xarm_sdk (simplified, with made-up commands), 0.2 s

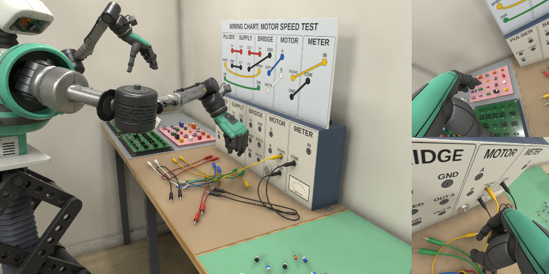R 522 -471 117, 12 16 -98, 21 -97 -13, 7, tips 15 31 124, 15 63 125, 6 44 74, -10 40 66, -21 39 59. L 489 -39 353, 0 0 -100, -100 0 0, 96, tips 15 12 123, 21 -106 124, 4 -106 125, -13 -107 122, -28 -104 102. Base. Camera -292 -1152 510, 67 67 -31, 70 -71 -1
right.set_servo_cartesian([522.1, -470.5, 116.7, -172.2, -8.9, 11.3])
right.set_gripper_position(66)
right.move_thumb(15.0, 30.8, 124.5)
right.move_index(15.4, 62.9, 125.2)
right.move_middle(6.2, 43.5, 74.4)
right.move_ring(-9.8, 40.3, 66.2)
right.move_little(-21.1, 39.1, 59.4)
left.set_servo_cartesian([488.8, -39.0, 353.1, -179.9, -0.2, -90.0])
left.set_gripper_position(850)
left.move_thumb(15.1, 12.0, 123.1)
left.move_index(21.1, -105.7, 124.2)
left.move_middle(4.0, -106.2, 125.3)
left.move_ring(-12.5, -106.9, 121.6)
left.move_little(-28.1, -104.4, 102.2)
base.move(0.0, 0.0, 0.0)

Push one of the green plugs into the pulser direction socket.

right.set_servo_cartesian([528.1, -454.8, 96.0, -175.8, -7.7, 20.3])
right.set_gripper_position(65)
right.move_thumb(14.9, 30.9, 124.5)
right.move_index(15.3, 63.1, 125.2)
right.move_middle(6.1, 43.6, 74.6)
right.move_ring(-10.0, 40.3, 65.5)
right.move_little(-21.3, 39.5, 59.0)
left.set_servo_cartesian([488.6, -39.1, 353.2, -179.9, -0.2, -90.0])
base.move(0.2, 0.0, 0.0)
